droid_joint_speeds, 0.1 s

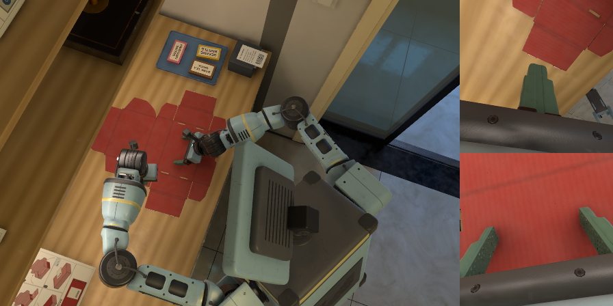R joints 104 18 -107 87 49 -44 58, 601 10 19, 52 35 -78, 55 -83 0, 99. L joints 129 37 -104 89 106 -87 8, 538 213 195, -4 -2 -100, -66 -75 4, 0. Torso joints 444. Base. Camera 118 323 1591, 21 -27 -94, -65 -75 7

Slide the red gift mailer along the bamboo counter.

[-0.02, 0.19, 0.00, 0.33, -0.18, -0.10, 0.16, 0.10, -0.36, -0.41, -0.01, -0.77, -0.13, 0.15, -0.35, 1.00, 0.000, 0.000, 0.000, 0.00]
